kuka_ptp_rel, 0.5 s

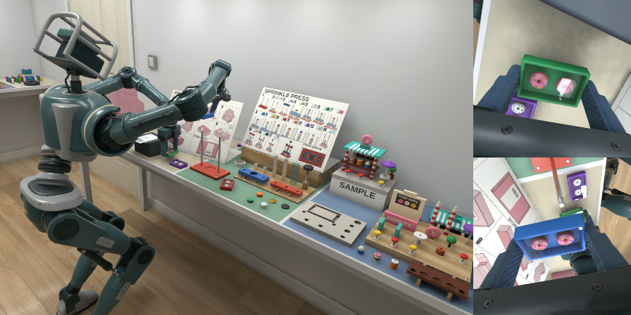R joints 132 54 -111 88 -47 94 -62, 444 -253 247, -5 37 -93, -99 -13 0, 71. L joints 110 -2 -108 92 -70 72 13, 376 -86 38, 0 0 -100, 96 27 0, 71. Torso joints 258. Base. Camera -406 -1241 600, 68 63 -39, 70 -71 7

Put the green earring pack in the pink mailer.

R: PTP_REL {A1 -0.02, A2 0.00, A3 0.00, A4 -0.06, A5 0.01, A6 0.02, A7 -0.05}
R: GRIP(68.4)
L: PTP_REL {A1 7.14, A2 14.24, A3 5.72, A4 9.80, A5 4.58, A6 7.63, A7 -3.69}
L: GRIP(67.8)
